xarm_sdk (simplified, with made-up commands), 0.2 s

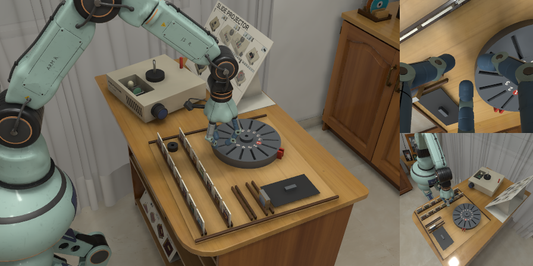R 477 -120 125, 0 -1 -100, 88 47 -1, 30, tips 0 -23 147, 20 11 146, -20 11 146. Base. Camera 9 -994 918, 33 72 -61, 91 -42 0
arm.set_servo_cartesian([476.8, -120.4, 125.1, -179.7, 0.8, 118.0])
arm.set_gripper_position(177)
arm.move_thumb(0.0, -22.9, 146.6)
arm.move_index(20.0, 11.1, 146.2)
arm.move_middle(-19.8, 11.2, 146.4)
base.move(0.0, 0.0, 0.0)

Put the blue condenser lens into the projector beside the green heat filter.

arm.set_servo_cartesian([488.6, -172.8, 125.1, -179.9, 1.2, 109.5])
arm.move_thumb(0.0, -23.1, 146.6)
arm.move_index(20.1, 11.1, 146.1)
arm.move_middle(-19.6, 10.9, 146.4)
